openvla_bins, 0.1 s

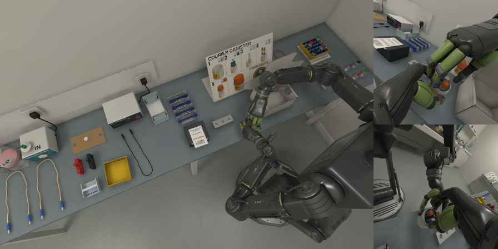R 368 -33 1099, 6 43 90, -36 85 -38, 48, tips 15 16 125, 24 79 126, 6 79 126, -10 40 66, -21 40 59. L 360 -14 1150, 33 -55 77, 94 29 -19, 48, tips 15 -16 124, 24 -78 125, 6 -78 125, -10 -43 56, -22 -42 51. Base. Camera 1183, -4 -38 -93

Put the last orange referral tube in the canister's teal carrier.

128 126 123 128 128 128 224 128 128 128 128 128 128 128 128 128 128 128 128 128 128 128 128 128 128 128 128 128 88 128 128 128 128 128 128 128 128 128 128 128 128 128 128 128 128 128 128
